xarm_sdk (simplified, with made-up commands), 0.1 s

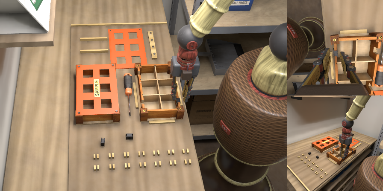R 336 -138 96, 0 0 -100, 92 -40 0, 28. Base. Camera 978 623 1208, -35 -55 -75, -87 48 5
arm.set_servo_cartesian([336.2, -137.8, 95.7, -179.7, 0.0, 66.7])
arm.set_gripper_position(177)
base.move(0.0, 0.0, 0.0)

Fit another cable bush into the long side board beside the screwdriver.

arm.set_servo_cartesian([336.8, -137.6, 101.5, -179.6, 0.0, 66.7])
base.move(0.2, 0.0, 0.0)
